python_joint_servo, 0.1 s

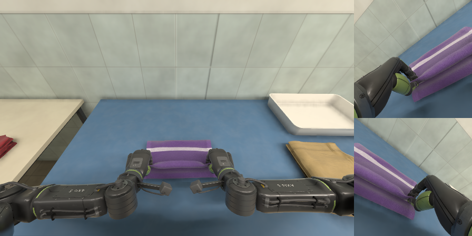R joints 53 49 -90 139 -6 -89 92, 401 -129 821, 36 4 -93, 93 0 36, 0, tips 15 38 124, 22 52 126, 7 52 126, -12 50 122, -29 52 110. L joints 45 43 -83 139 -9 -93 85, 396 108 822, 37 -3 -93, -93 -1 -37, 1, tips 15 -33 123, 21 -49 125, 5 -51 126, -13 -50 122, -29 -52 110. Torso joints 352. Base. Head 0 42. Camera 105 0 1328, 74 0 -67, 0 -100 0
right.servo_j([0.928, 0.849, -1.579, 2.432, -0.096, -1.556, 1.601])
right.gripper.move(0.000)
right.move_thumb(0.015, 0.038, 0.124)
right.move_index(0.022, 0.052, 0.126)
right.move_middle(0.007, 0.052, 0.126)
right.move_ring(-0.012, 0.050, 0.122)
right.move_little(-0.029, 0.052, 0.110)
left.servo_j([0.783, 0.753, -1.441, 2.423, -0.152, -1.626, 1.490])
left.gripper.move(0.001)
left.move_thumb(0.015, -0.033, 0.123)
left.move_index(0.021, -0.049, 0.125)
left.move_middle(0.005, -0.051, 0.126)
left.move_ring(-0.013, -0.050, 0.122)
left.move_little(-0.029, -0.052, 0.110)
torso.move(0.352)
base.move(0.000, 0.000, 0.000)
head.move(-0.002, 0.732)

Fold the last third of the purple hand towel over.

right.servo_j([0.938, 0.850, -1.564, 2.442, -0.047, -1.564, 1.591])
right.gripper.move(0.034)
right.move_thumb(0.015, 0.017, 0.125)
right.move_index(0.021, 0.071, 0.125)
right.move_middle(0.005, 0.072, 0.126)
right.move_ring(-0.013, 0.076, 0.122)
right.move_little(-0.028, 0.077, 0.110)
left.servo_j([0.791, 0.761, -1.426, 2.433, -0.105, -1.624, 1.479])
left.gripper.move(0.036)
left.move_thumb(0.015, -0.017, 0.124)
left.move_index(0.021, -0.073, 0.126)
left.move_middle(0.004, -0.075, 0.126)
left.move_ring(-0.013, -0.075, 0.123)
left.move_little(-0.029, -0.076, 0.110)
head.move(-0.002, 0.730)
